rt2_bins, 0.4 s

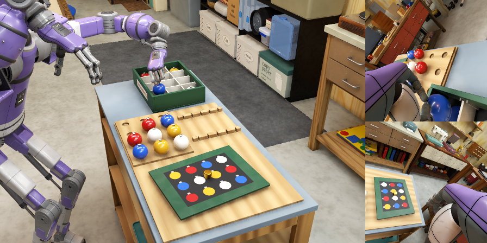R 489 -271 408, 0 0 -100, 100 0 0, 96, tips 15 -12 123, 21 106 124, 4 106 125, -13 107 122. L 494 286 108, 22 -3 -98, -2 100 -4, 0, tips 18 -35 107, 18 -56 109, 6 -44 63, -10 -43 56. Base. Camera 1016 -1058 825, -26 81 -53, 96 29 -2

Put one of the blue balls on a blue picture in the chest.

0 128 128 128 128 128 128 0 128 128 128 128 128 128 128 128 128 128 128 128 128 128 99 129 128 127 255 128 128 128 128 128 128 128 128 128 128 128 128 128 128 128
